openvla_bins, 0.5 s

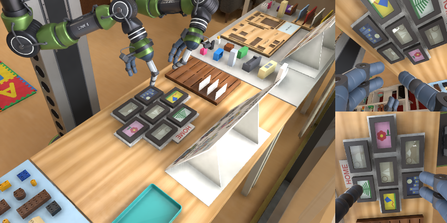R -90 -124 986, -5 70 71, -77 -48 43, 77, tips 0 -48 145, 12 46 147, -12 46 147. L 26 -183 1036, -53 66 53, 18 70 -69, 19, tips 0 19 146, 12 -17 146, -12 -17 146. Base. Camera 839, 4 -70 -71

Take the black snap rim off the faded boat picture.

127 128 128 128 128 128 155 128 128 128 128 128 128 128 128 128 127 128 128 128 128 128 39 128 128 128 128 128 128 128 128 128 147 153 128
